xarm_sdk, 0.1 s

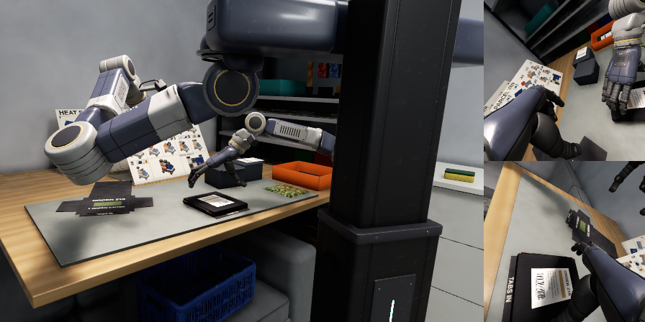R 428 144 66, 0 0 -100, 12 99 1, 96, tips 15 -37 106, 21 130 107, 4 130 108, -12 131 104, -31 125 83. L 469 327 221, 14 -10 -99, -80 57 -17, 50, tips 15 -2 125, 15 -92 126, 6 -44 74, -10 -41 66, -22 -39 59. Base. Camera -548 382 363, 93 -30 -20, -30 -95 4
right.set_servo_cartesian([428.0, 144.4, 65.8, 179.7, 0.2, 173.2])
right.set_gripper_position(850)
right.move_thumb(15.2, -36.6, 106.5)
right.move_index(21.3, 129.9, 107.2)
right.move_middle(3.6, 130.4, 108.2)
right.move_ring(-12.1, 130.7, 104.1)
right.move_little(-31.1, 125.3, 83.1)
left.set_servo_cartesian([468.9, 327.4, 220.6, -170.1, 0.2, -125.4])
left.set_gripper_position(446)
left.move_thumb(15.1, -2.2, 124.6)
left.move_index(15.2, -91.5, 126.0)
left.move_middle(6.3, -43.7, 74.3)
left.move_ring(-9.9, -40.6, 66.0)
left.move_little(-21.7, -39.1, 59.1)
base.move(0.0, 0.0, 0.0)

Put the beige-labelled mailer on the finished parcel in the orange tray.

right.set_servo_cartesian([427.9, 145.7, 62.6, 179.7, 0.2, 182.7])
right.move_thumb(14.4, -36.1, 106.9)
right.move_index(21.4, 130.0, 107.1)
right.move_middle(3.6, 130.6, 108.1)
right.move_ring(-12.1, 130.9, 104.0)
right.move_little(-31.0, 125.4, 83.0)
left.set_servo_cartesian([469.0, 327.2, 220.7, -170.1, 0.2, -125.4])
left.set_gripper_position(442)
left.move_thumb(14.9, -2.3, 124.7)
left.move_index(15.2, -90.8, 126.4)
left.move_middle(6.3, -43.7, 74.4)
left.move_ring(-9.9, -40.6, 66.1)
left.move_little(-21.5, -39.1, 59.1)
